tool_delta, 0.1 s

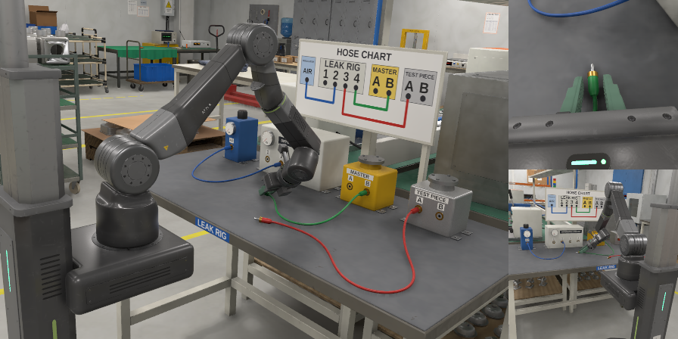R 68 533 1570, -41 60 68, 86 0 51, 27. Base. Camera 549, 1 28 96, 100 -5 0

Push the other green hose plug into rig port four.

R500500500500500500473 B500500500
